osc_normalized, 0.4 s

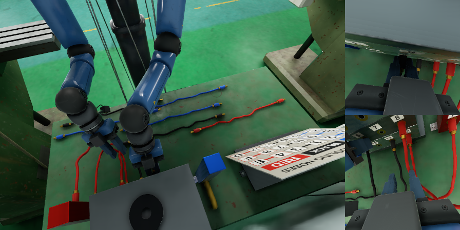R 517 -147 140, 49 24 -84, 2 -96 -26, 30. L 622 -43 124, 50 0 -86, 1 -100 0, 15. Base. Camera 726 11 667, -49 11 -87, 28 96 -4

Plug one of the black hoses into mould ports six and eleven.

[0.000, 0.000, 0.000, 0.000, 0.000, 0.000, 0.37, 0.003, 0.003, -0.002, 0.000, 0.000, 0.000, 0.37, -0.004, 0.000, 0.000]
